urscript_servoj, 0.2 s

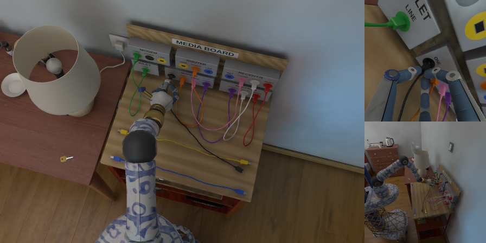R joints -9 56 -1 103 21 -44 53, 731 30 843, 89 -13 -43, 9 -89 45, 12, tips 0 -17 145, 5 3 140, -16 8 145. Torso joints 523. Base. Camera 92 -105 2248, 33 4 -94, 12 -99 0
servoj([-0.1490, 0.9806, -0.0122, 1.7933, 0.3641, -0.7765, 0.9204])
rq_move(234)
set_thumb([0.000, -0.017, 0.145])
set_index([0.005, 0.003, 0.140])
set_middle([-0.016, 0.008, 0.145])
set_torso([0.523])
set_base([0.000, 0.000, 0.0000])

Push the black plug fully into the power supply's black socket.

servoj([-0.1417, 0.9881, -0.0077, 1.8059, 0.3364, -0.8145, 0.9359])
rq_move(217)
set_thumb([0.000, -0.019, 0.146])
set_index([0.015, 0.009, 0.146])
set_middle([-0.017, 0.009, 0.146])
set_base([0.000, 0.000, -0.0006])
